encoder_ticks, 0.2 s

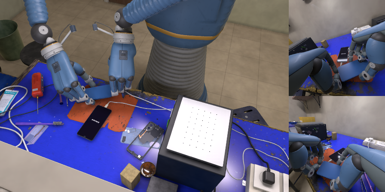R joints 99 54 44 93 -18 -19 -40, 653 -275 28, -22 45 -86, 90 44 0, 47, tips 28 25 198, 27 126 200, 11 70 118, -18 64 106. L joints 101 -15 53 91 65 73 -34, 606 -179 32, 10 -12 -99, -90 -44 -4, 0, tips 31 -59 177, 33 -89 179, 11 -72 101, -19 -69 90. Torso joints 261. Camera 1190 153 829, -59 -19 -79, -33 94 2
3179,2663,2548,3103,1839,1829,1597,47,28,25,198,27,126,200,11,70,118,-18,64,106,3202,1875,2650,3081,2787,2876,1659,0,31,-59,177,33,-89,179,11,-72,101,-19,-69,90,261

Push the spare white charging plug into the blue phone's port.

3174,2664,2551,3101,1839,1830,1593,49,26,23,198,26,126,200,11,70,119,-18,65,106,3202,1875,2650,3081,2787,2876,1658,0,32,-66,173,34,-81,175,11,-72,101,-19,-69,90,260
